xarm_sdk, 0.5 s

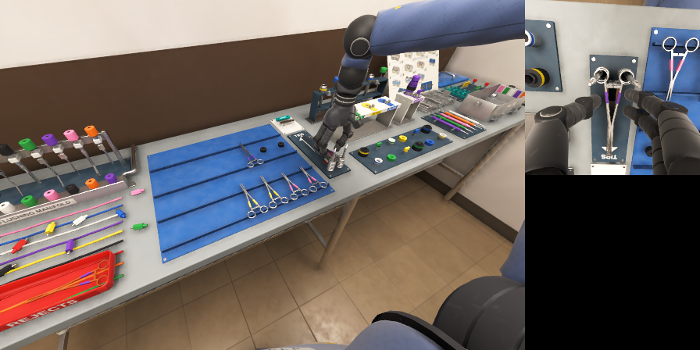R 676 -420 65, 0 1 -100, -19 98 1, 37, tips 0 -31 177, 15 29 178, -15 29 178. Base. Head -14 44. Camera 135 -27 538, 69 -17 -70, -24 -97 0
arm.set_servo_cartesian([675.9, -420.4, 64.6, 179.5, 0.2, -169.1])
arm.set_gripper_position(208)
arm.move_thumb(0.0, -30.8, 177.0)
arm.move_index(15.2, 29.1, 178.2)
arm.move_middle(-15.2, 29.0, 178.3)
base.move(0.0, 0.0, 0.0)
head.move(-14.1, 44.1)

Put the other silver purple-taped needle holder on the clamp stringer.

arm.set_servo_cartesian([676.9, -415.5, 136.0, 179.6, 0.2, -169.1])
arm.set_gripper_position(212)
arm.move_thumb(0.0, -31.5, 176.9)
arm.move_index(15.2, 29.7, 178.1)
arm.move_middle(-15.2, 29.1, 178.3)
base.move(0.0, 0.1, 0.0)
head.move(-14.0, 44.2)
